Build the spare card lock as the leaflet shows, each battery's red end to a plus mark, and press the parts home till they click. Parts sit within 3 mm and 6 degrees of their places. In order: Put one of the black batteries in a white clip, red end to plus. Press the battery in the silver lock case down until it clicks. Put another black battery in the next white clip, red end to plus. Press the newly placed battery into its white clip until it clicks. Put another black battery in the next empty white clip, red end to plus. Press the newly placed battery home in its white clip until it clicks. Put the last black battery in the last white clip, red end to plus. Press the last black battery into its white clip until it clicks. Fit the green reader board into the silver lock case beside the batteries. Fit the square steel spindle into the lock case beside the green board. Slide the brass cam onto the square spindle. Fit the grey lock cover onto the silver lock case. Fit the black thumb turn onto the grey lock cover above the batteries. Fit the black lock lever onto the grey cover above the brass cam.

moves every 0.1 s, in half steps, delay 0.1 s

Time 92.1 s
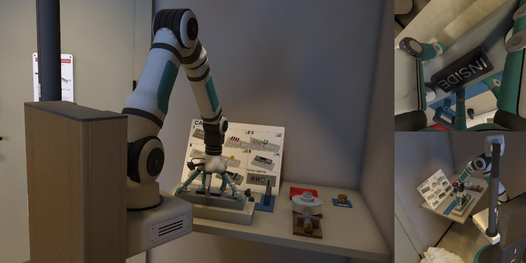C511 R519614560499600498524502597077t500452646i608464633m527537646r474537646l391463632e488478498

hold
R499510496t500516496i496501503m495489497r505489497l503501503
R499500496t500499500i501499499m502499500r498499500l501500500
R499498496i501499499m503499500r498500500
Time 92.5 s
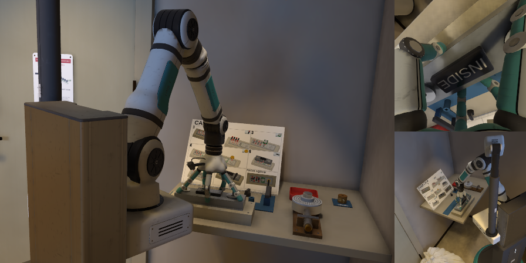C511 R519614560499600498524503597076t500452646i607464634m524539646r476538646l390463632e488478498

R499496496t500499500m503500500r498500500l503501502
R499486496r498500500l504501504
R499470496t500499500m502500500r498500500l499500499
R499444496t500495500m504503500r496503500l498499498
